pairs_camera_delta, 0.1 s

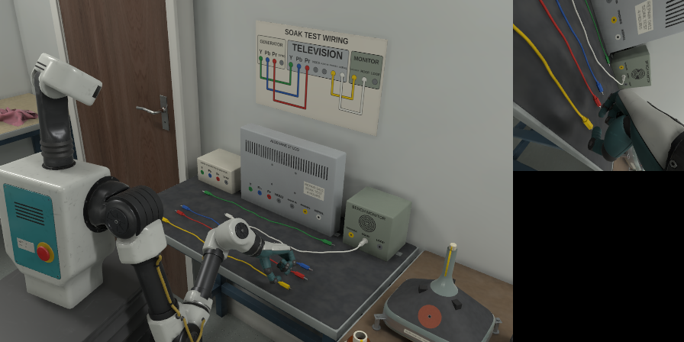R 81 306 1392, 42 90 9, 65 -37 66, 10, tips 18 29 106, 18 65 108, 6 43 74, -10 40 66, -22 39 60. Base. Camera 1703, 0 -90 -44

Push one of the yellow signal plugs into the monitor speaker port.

position x=+1 y=+16 z=+7 rotation rx=+0.1 ry=+0.1 rz=-0.1 grip=+1 thumb thumb_x=+0 thumb_y=+0 thumb_z=+0 index index_x=-1 index_y=+0 index_z=+0 middle middle_x=+0 middle_y=+0 middle_z=+0 ring ring_x=+0 ring_y=+0 ring_z=+0 little little_x=+0 little_y=+0 little_z=+0 | base forward=+0 left=+0 turn_left=+0.0
